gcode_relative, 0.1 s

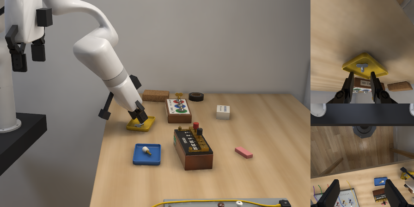R 362 -37 298, 0 0 -100, 0 100 0, 89. L 544 314 50, 36 36 -86, -71 71 0, 36. Camera 777 -885 520, -14 93 -34, 99 15 2

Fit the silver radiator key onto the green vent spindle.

T2 G91 G1 X-0.2 Y0.0 Z-4.0 A0.0 B0.1 C0.7 S35.8
